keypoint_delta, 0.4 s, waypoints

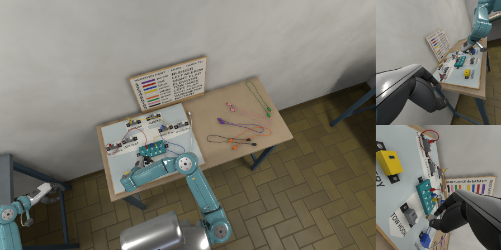R -216 1240 361, 59 78 21, -35 1 94, 4, tips 16 33 125, 16 60 126, 6 45 65. L -612 1115 184, 30 95 6, -35 17 -92, 16, tips 15 -25 124, 15 -68 125, 7 -44 74. Base. Camera 1356, -2 90 43, 100 2 0

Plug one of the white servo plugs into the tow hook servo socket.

R499537499498501505501500496t501508498i501493498m500500500 L500500500500500499500500499t500500500i500500500m500500500 B500500500
